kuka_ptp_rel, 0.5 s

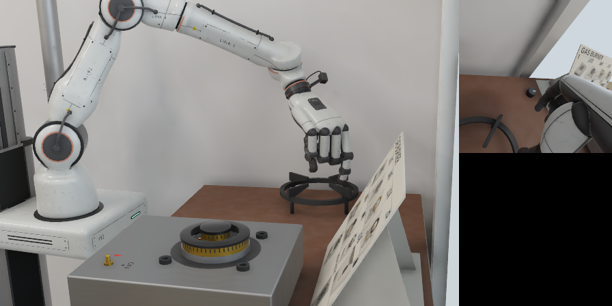R joints -28 23 93 -57 63 70, 672 215 130, -1 4 -100, 80 -60 -3, 55, tips 22 14 177, 22 119 178, 9 62 106, -14 57 94, -30 55 85. Torso joints 439. Base. Camera 950 -1118 514, -36 90 -24, 93 36 -4

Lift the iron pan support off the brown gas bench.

PTP_REL {A1 -4.22, A2 8.34, A3 -9.21, A4 -0.23, A5 2.78, A6 -3.22}
GRIP(55.1)
